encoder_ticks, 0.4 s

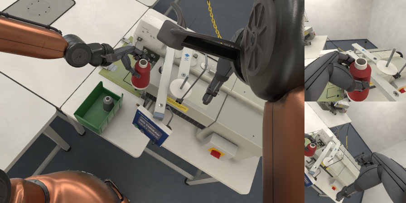R joints -16 1 18 80 -36 77 29, 411 -124 866, 0 0 -100, 100 0 0, 81, tips 13 -10 103, 18 89 104, 3 90 105, -11 90 102. L joints 38 34 46 116 -26 -5 35, 539 62 564, 9 -78 -62, -99 -11 -1, 46, tips 13 -8 105, 17 -66 105, 3 -68 105, -11 -65 102. Torso joints 525. Camera 188 -84 1121, 43 9 -90, 49 -86 15
1861,2062,2254,2959,1639,2925,2379,81,13,-10,103,18,89,104,3,90,105,-11,90,102,2482,2435,2575,3363,1757,1997,2451,46,13,-8,105,17,-66,105,3,-68,105,-11,-65,102,525

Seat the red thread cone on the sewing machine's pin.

1861,2062,2254,2959,1639,2925,2379,81,13,-10,103,18,89,104,3,90,105,-11,90,102,2380,2429,2618,3207,1788,2166,2475,31,13,-35,99,18,-52,103,3,-59,104,-10,-61,101,525
